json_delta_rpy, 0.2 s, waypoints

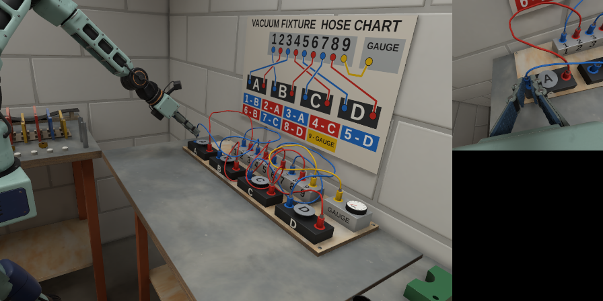R 678 159 941, 72 -15 -67, -21 -98 0, 14. Base. Camera -4 -705 1287, 66 66 -36, 72 -69 6

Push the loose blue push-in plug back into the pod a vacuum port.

{"arm": {"position": {"x": -0.1, "y": 1.0, "z": -5.0}, "rotation": {"roll": -0.5, "pitch": 0.0, "yaw": 0.5}, "grip": 0.00}, "base": {"forward": -0.1, "left": 0.0, "turn_left": 0.0}}
